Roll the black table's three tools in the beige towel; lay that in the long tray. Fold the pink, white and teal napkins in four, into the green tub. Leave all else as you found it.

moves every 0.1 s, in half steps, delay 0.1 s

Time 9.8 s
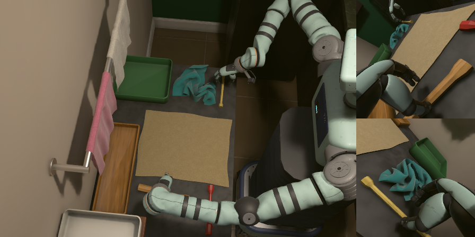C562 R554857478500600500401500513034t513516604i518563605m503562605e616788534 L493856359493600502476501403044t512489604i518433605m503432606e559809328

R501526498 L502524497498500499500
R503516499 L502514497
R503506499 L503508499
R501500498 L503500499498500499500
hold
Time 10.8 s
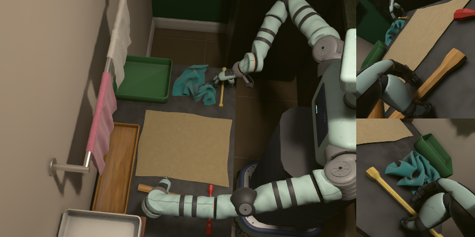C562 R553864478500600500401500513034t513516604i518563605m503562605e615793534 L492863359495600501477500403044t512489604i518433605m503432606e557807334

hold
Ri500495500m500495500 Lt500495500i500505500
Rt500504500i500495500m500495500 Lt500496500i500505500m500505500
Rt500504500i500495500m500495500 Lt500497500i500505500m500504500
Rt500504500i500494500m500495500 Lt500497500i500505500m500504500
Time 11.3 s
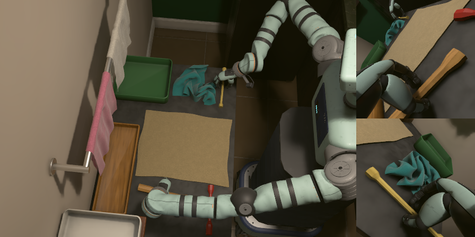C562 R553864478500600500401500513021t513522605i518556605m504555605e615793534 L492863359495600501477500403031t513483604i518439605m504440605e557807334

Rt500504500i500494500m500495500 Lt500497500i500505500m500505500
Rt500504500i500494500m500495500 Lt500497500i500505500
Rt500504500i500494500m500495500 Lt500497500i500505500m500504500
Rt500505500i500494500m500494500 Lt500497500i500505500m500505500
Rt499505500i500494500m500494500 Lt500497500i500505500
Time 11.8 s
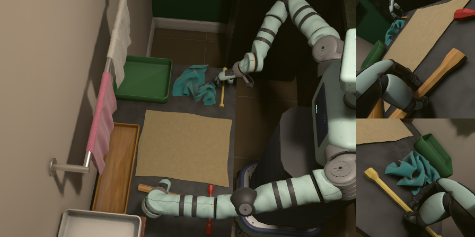C562 R553864478500600500401500513008t513528605i518548606m504548606e615793534 L492863359495600501477500403020t513479604i518447605m504446605e557807334

Rt500501499i500498499m500498499 Lt500496500i500505500m500505500
Rt500508497i499494497m500498498 Lt500496500i500505500m500505500
Rt501515494i499490495m500496497 Lt500501500i500500499m500503500
Rt501512496i500494497m500498499 Lt501493498i500505498m500501499
Rt501506499i500499499 Lt501485496i499509496m500503498
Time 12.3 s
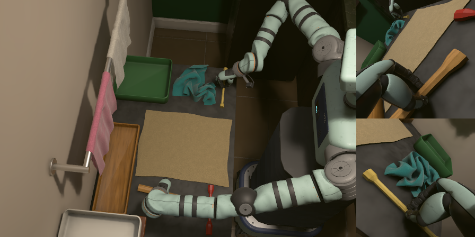C562 R553864478500600500401500513000t513531603i517541605m503544604e615793534 L492863359495600501477500403015t513479605i518451605m504451606e557807334

Ri500500499m500501500 Lt502479493i499512495m500505497
Ri500500499 Lt502481494
Li500513495m500506497
hold
hold
hold
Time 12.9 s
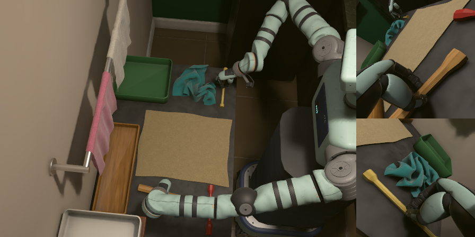C562 R553863478500600500401500513000t513532604i517541605m503544604e615793534 L492863359495600501477500403013t513476604i519452605m503451605e557807334

hold
hold
L506498501
hold
L505496499
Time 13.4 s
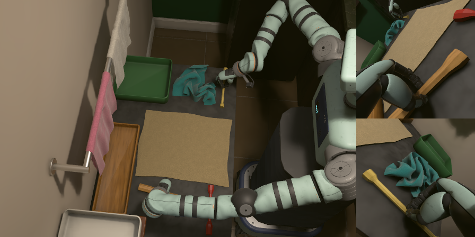C562 R553863478500600500401500513000t513532604i518541605m503544604e615793534 L492863359495600501477500403012t513476604i519452605m503451605e557807334

hold
hold
Rt500502499i500501499m500501500 Lt501490498i499506498m500503499
Rt500496500i500507500m500507501 Lt501500500i500501500m500501500
Rt500490500i501515500m500512501 Lt500501500i500499500m500499500
Rt500488501i501516500m500513501 Lt500501500i500498500m500498500
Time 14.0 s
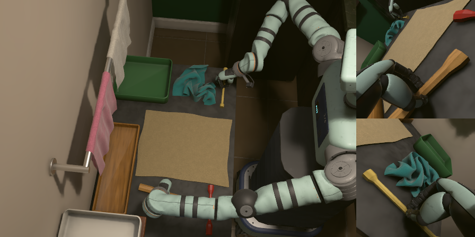C562 R553864478500600500401500513002t513531604i517544606m503548604e615793534 L493863359495600501477500403015t513478605i519451605m503450605e558808333

Rt500489501i500514500 Lt500501500i500498500m500497500
Rt500494500i500506500 Lt500502500i500497500m500497500
Rt500498500 Lt500508500i500489500m500490500
Li499489500m500490500
Lt500504500
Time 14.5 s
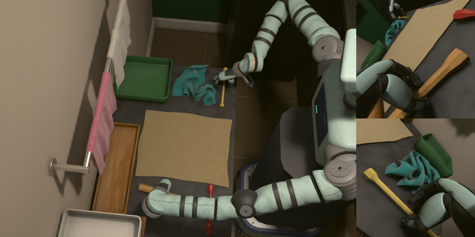C562 R553864478500600500401500513027t513519604i518559605m503559605e615793534 L492863359495600501477500403027t513483605i519444605m503443605e558808333

Li499496500
Lt500499500
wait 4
R503498499 L504498500
R503500499 L503500499
R504502500 L504502498501500498500
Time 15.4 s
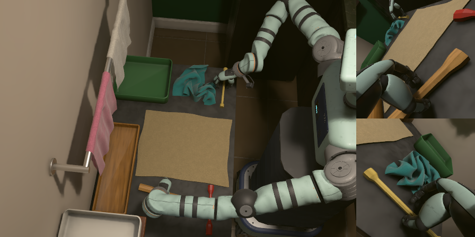C562 R554864478500600500401500513027t513519604i518559605m503559605e615793534 L492864359495600501476500403034t513484605i518438605m503438605e558808333

R505502499 L505502499499500497500
R504502498 L507502500
L505500499
R503498499
hold
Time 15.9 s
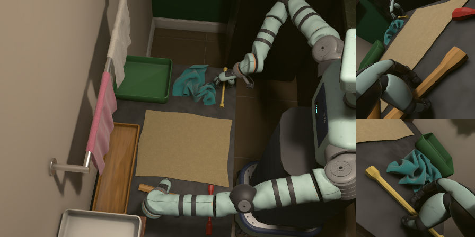C562 R554865478500600500401500513027t513519604i518559605m503559605e615794534 L492865359496600501476500403034t513484605i518438605m503438605e556805336

R503498499
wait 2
Rt500503500i500498500m500497500 Lt500497500i499503500m501503500
Rt500505500i500495500m500495500 Lt500494500i499505500m501505500
Rt500505500 Li500505500
Rt500505500i500495500m500495500 Lt500495500i500505500m500505500
Rt500504500i500495500m500495500 Lt500495500i500505500m500505500
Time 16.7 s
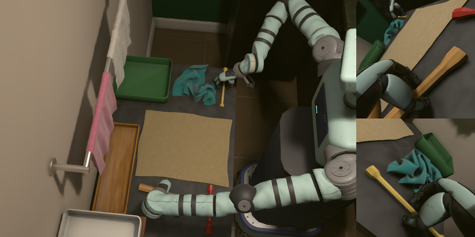C562 R554866478500600500401500513019t513523604i518555605m503555605e615794534 L492865359496600501476500403026t513480605i518442605m504442605e556805336

Rt500504500i500495500m500495500 Li500505500m500505500
Rt500504500i500495500m500495500 Lt499496500i500506500m500505500
Rt500504500i500495500m500495500 Lt499495500i500506500m500505500
Rt500504500i500495500m500495500 Lt499500500i500504500m499500500
Rt500501500m500499500 Lt501492498i500504498m500502499
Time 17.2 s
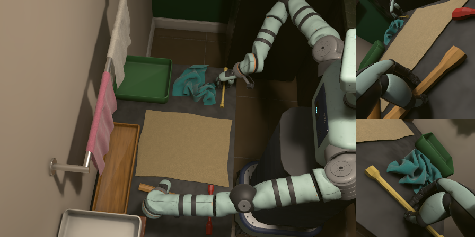C562 R554866478500600500401500513008t513528605i518548606m503548606e615794534 L492865359496600501477500403015t513476605i518448606m504448606e556805336

Rt500508497i499495498m500498498 Lt502485495i499508497m500504498
Rt501515494i499492496m500496497 Lt502479492i499511495m500506497
Rt502520492i499489495m500494497 Lt502481493
Ri499489495 Lt501489496i500508497m500504499
Ri499488495m501493497
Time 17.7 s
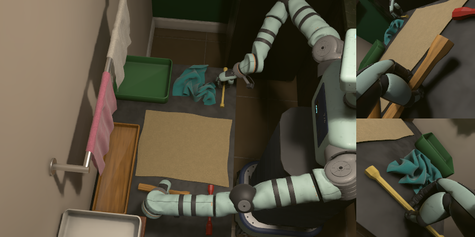C562 R554866478500600500401500513004t513530604i518546605m503547605e615794534 L492865359496600501476500403000t514463601i517455603m503453603e556805336

hold
Lt501492497i499508497m500502500
L505494499500498500500t501491497i499509497
L510480503500494500500m500502500
L514462508502490501500t502491496i500510496m500502499
